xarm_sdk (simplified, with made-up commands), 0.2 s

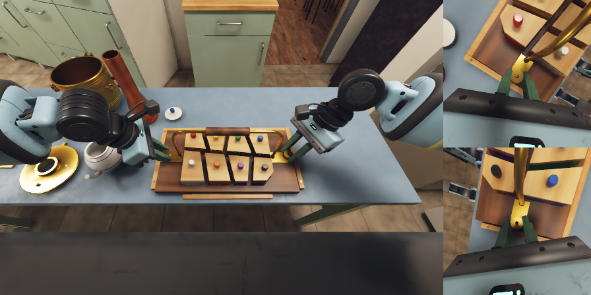R 445 -190 785, -17 38 -91, 91 42 0, 23. L 444 157 785, 16 -38 -91, -93 -37 -1, 23. Base. Head 0 58. Camera 211 -1 1198, 52 0 -85, 0 -100 0
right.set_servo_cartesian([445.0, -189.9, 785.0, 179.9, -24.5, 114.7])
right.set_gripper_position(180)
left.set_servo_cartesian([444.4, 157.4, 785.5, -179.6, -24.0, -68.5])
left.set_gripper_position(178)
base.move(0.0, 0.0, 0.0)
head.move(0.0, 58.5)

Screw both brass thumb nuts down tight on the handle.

right.set_servo_cartesian([444.0, -189.1, 785.0, 180.4, -24.6, 90.5])
right.set_gripper_position(2)
left.set_servo_cartesian([444.8, 157.5, 785.5, -179.5, -23.5, -85.1])
left.set_gripper_position(4)
base.move(0.1, 0.0, 0.0)
head.move(-0.1, 58.4)
